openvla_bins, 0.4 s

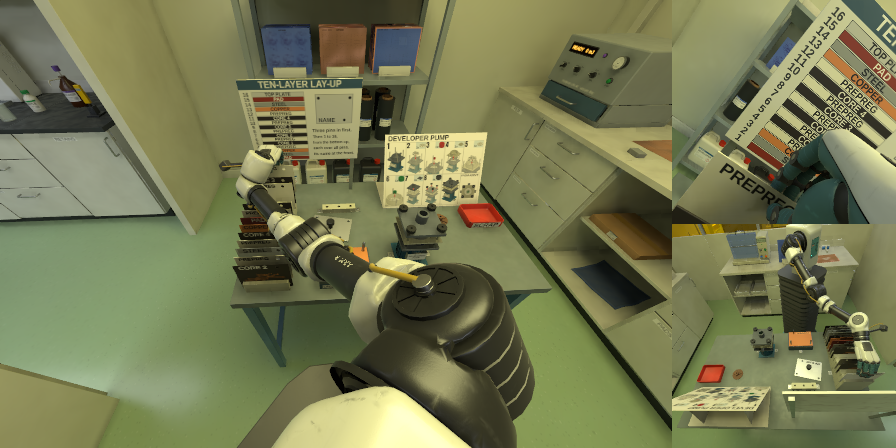R -240 -207 872, -2 27 96, -5 -96 27, 7, tips 15 36 124, 21 58 126, 4 58 125, -12 58 122, -28 60 109. Base. Head -52 46. Camera 706, 0 -69 -72

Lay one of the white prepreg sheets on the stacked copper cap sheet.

129 128 126 128 128 128 19 128 128 128 128 128 128 128 128 128 128 128 128 128 128 128 128 128 128 128 128
